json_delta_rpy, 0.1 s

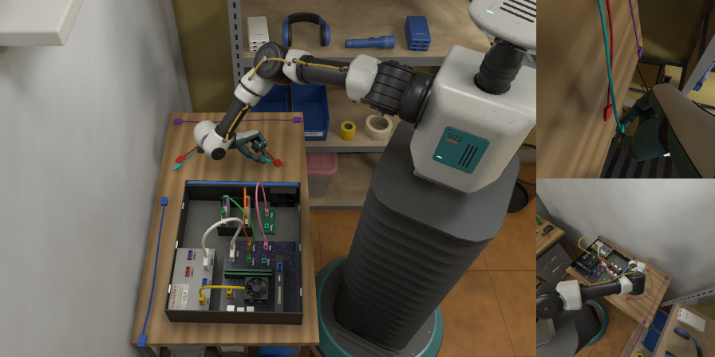R -17 -530 58, -2 77 -64, -99 -9 -8, 0, tips 15 37 124, 16 60 125, 6 44 65, -10 42 58, -22 41 53. Base. Camera 790 -57 1215, -52 -29 -81, -49 87 0

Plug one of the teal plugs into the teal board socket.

{"arm": {"position": {"x": 5.4, "y": -5.5, "z": 0.9}, "rotation": {"roll": -0.8, "pitch": -0.9, "yaw": 3.1}, "little": {"little_x": -0.3, "little_y": 0.7, "little_z": -1.1}}}
